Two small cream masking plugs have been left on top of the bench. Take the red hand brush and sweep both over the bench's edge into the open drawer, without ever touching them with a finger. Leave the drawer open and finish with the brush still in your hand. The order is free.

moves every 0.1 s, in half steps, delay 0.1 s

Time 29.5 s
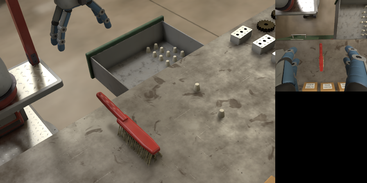C544 R451629442499600500577500564126t518426647i518574647m482574647r482426647e361541456

hold
R502506498t500504500i500496500m500496500r500504500
R507516491t500507500i500493500m500493500r500507500
R512532484t500510500i500490500m500490500r500510500
R517544479t500510500i500490500m500490500r500510500
R520554474t500509500i500490500m500490500r500510500
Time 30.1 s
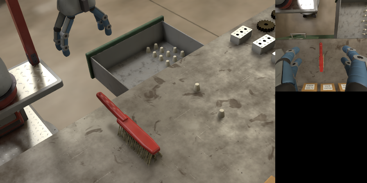C544 R452634440499600500577500564114t518435647i518565647m482565647r482435647e363541455

R521556470t500506500i500490500m500490500r500510500
R521558470500502498500t500505500i500489500m500489500r500511500
R521558470t500505500i500489500m500489500r500511500
R521558470t500507500i500489500m500489500r500511500
R521558470t500508500i500489500m500489500r500511500
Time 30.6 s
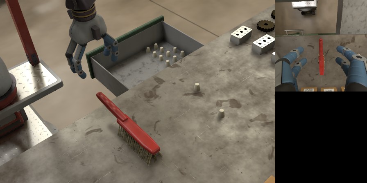C544 R458648433500600501578500563089t518445647i518550647m482550647r482450647e376542452

R521558470t500508500i500489500m500489500r500511500
R521558470t500508500i500495500m500495500r500505500
R518554473498502500500t500508500i500495500m500495500r500505500
R516546477t500508500i500496500m500496500r500504500
R513536482t500504500
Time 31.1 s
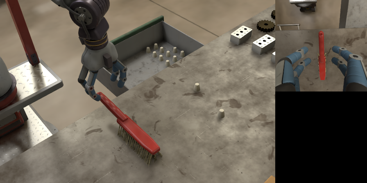C544 R464665424499600500578500562063t518459647i518537647m482537647r482463647e390546447

R510526486t500505500
R505514493t500503499i500495499m500495499r500505499
Rt500510498i500486497m500486497r500514497
Rt500501500i500499500m500499500r500501500
Rt500500501i500504501m500504501r500496501
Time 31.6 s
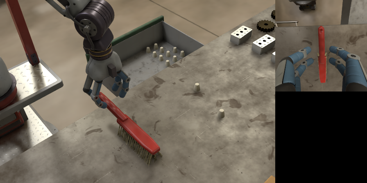C544 R465670422500600500578500562044t518468646i518527645m482527645r482473645e395548444

Rt500497501
R500504502t500502500i500497500m500497500r500503500
R501516504t500506500
R499530506
R499538506t500505500i500495500m500495500r500505500
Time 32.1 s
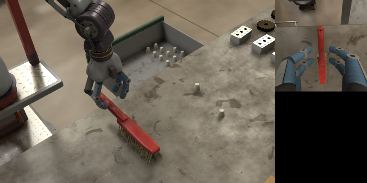C544 R466672422500600500578500562043t518470647i518529647m482529647r482471647e396548444

R499540504t500506500i500495500m500495500r500505500
R500534502t500506500i500495500m500495500r500505500
R500526500t500506500i500495500m500495500r500505500
R500518500t500506500i500495500m500495500r500505500
R500510500t500506500i500495500m500495500r500505500
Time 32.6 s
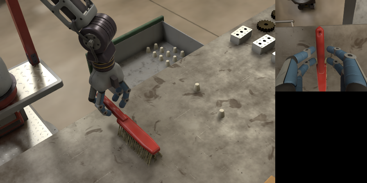C544 R465681423500600500578501562028t518478647i518522647m482522647r482478647e402551443

R500504500t500506500i500495500m500495500r500505500
R500502500t500506500i500495500m500495500r500505500
Rt500501500i500499500m500498500r500505500
Rt500503499i500497499m500497499r500502499
Rt500512495i500483494m500484494r500515494
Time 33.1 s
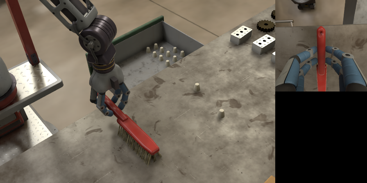C544 R465682423500600500578500562020t518483647i518519647m482518647r482483647e402551442

Rt500520490i500471486m500472486r500526486
Rt500525487i500466481m500466481r500533482
Rt500524488m500467482r500532483
Ri500467482
hold
R500496500
R500480500
R502462500500498498500
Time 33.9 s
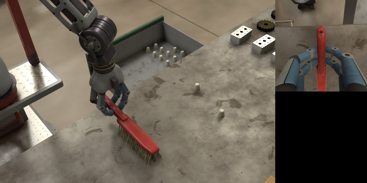C544 R465682423499600500578500562016t518485646i518517646m482516646r482485646e402551442

R510450496500492498500
R519448493500486500500
R532456487500478500500
R544470483498472498500
R549486480498468498500
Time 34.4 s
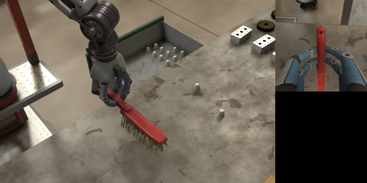C544 R468672422499600501573500568016t518485646i518517646m482516646r482485646e398549443

R551496479498466498500
R551500479498464498500
R554498481498464498500
R553498479500466498500
R551498479499466496500
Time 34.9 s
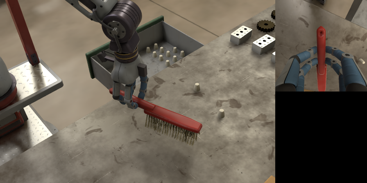C544 R484669416499600500545500589016t518485646i518517646m482516646r482485646e408555440

R551498479499464496500
R554498481497464496500
R551500479498466498500
R552498481500466498500
R551498479499466496500
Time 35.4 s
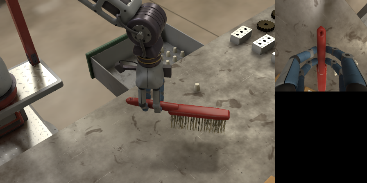C544 R498669411500600500513500599016t518485646i518517646m482516646r482485646e418562436

R551496479499464496500
R553498479499464496500
R554500481500466498500
R551498479500466498500
R551498479499466496500
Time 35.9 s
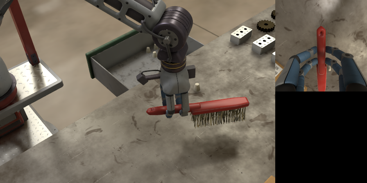C544 R513669405500600501479500598016t518485646i518517646m482516646r482485646e429571432

R551498479499466496500
R552498481500466498500
R548498482502468498500
R542498483502472498500
R530502487500478498500
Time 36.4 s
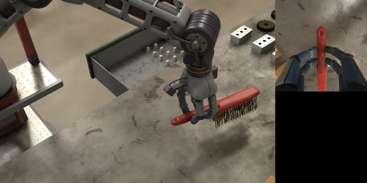C544 R527669400500600501449499586016t518485646i518517646m482516646r482485646e439583428

R521506492500486498500
hold
R504500497501498496500
hold
R500498500
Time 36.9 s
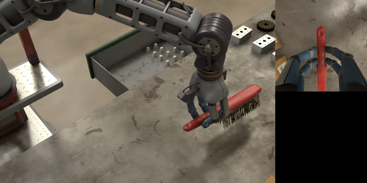C544 R531670398501600501439500580016t518485646i518517646m482516646r482485646e443589427

R500502500
R500520500504502497500
R500538500
R498542502502500498500
R497538507
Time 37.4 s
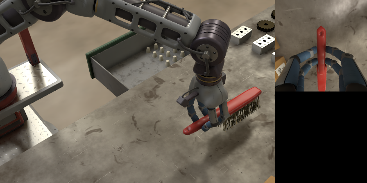C544 R531675398502600502440500580016t518485646i518517646m482516646r482485646e443590426

R492528511
R486518516502498498500
R482506525
R477502530502498498500
R474498537
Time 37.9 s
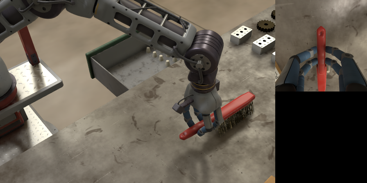C544 R529682401502600502439500579016t518485646i518517646m482516646r482485646e442588428

R470496539502498500500
R465498544
R459498549500498498500
R457498558
R453498560502498500500
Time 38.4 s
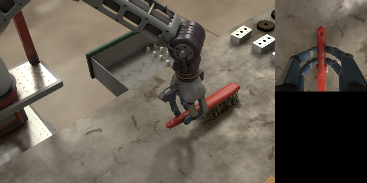C544 R519682413503600502438500578016t518485646i518517646m482516646r482485646e436577434

R451498561
R451498561
R451498561
R451498561
R452498563
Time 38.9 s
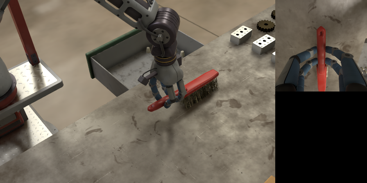C544 R506682430502600502437500578016t518485646i518517646m482516646r482485646e427567443

R452498563
R450498563
R451498561
R455498556
R462498551
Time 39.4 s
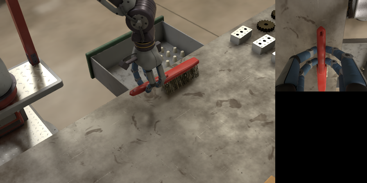C544 R492682447502600502437500578016t518485646i518517646m482516646r482485646e418559451

R465498544
R468498540
R470498539
R472498539
R470498537
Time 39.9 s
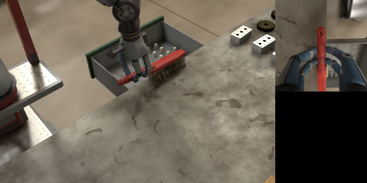C544 R483682459502600502437500578016t518485646i518517646m482516646r482485646e411555457

R472496537
R477488530
R485478521
R488466512502502500500
R491458510
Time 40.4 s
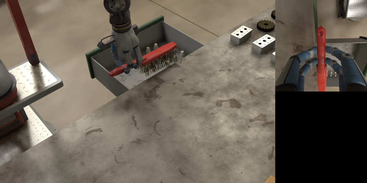C544 R476680467502600502437500578016t518485646i518517646m482516646r482485646e406552460

R497460507
R498470502
R498484500502500498500
hold
hold
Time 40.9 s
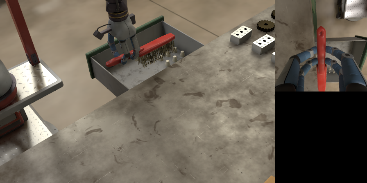C544 R475671469502600502438500578016t518485646i518517646m482516646r482485646e400549460

hold
hold
hold
hold
hold
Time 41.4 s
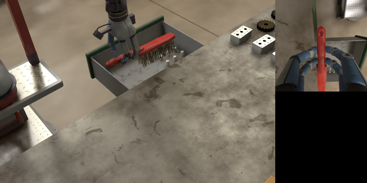C544 R475671469502600502438500578016t518485646i518517646m482516646r482485646e400549460

hold
hold
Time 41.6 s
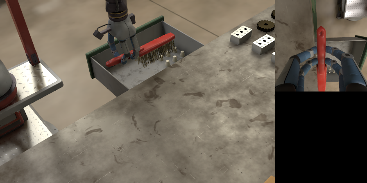C544 R475671469502600502438500578016t518485646i518517646m482516646r482485646e400549460

hold
hold
hold
hold
hold
Rt500523489i500468483r500532482
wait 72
Rt500522489r501533481
hold
hold
hold
hold
hold
hold
hold
hold
hold
hold
hold
hold
hold
hold
hold
hold
hold
hold
hold
hold
hold
hold
hold
hold
hold
hold
hold
hold
hold
hold
hold
hold
hold
hold
hold
hold
hold
hold
hold
hold
hold
hold
hold
hold
hold
hold
hold
hold
hold
hold
hold
hold
hold
hold
hold
hold
hold
hold
hold
hold
hold
hold
hold
hold
done
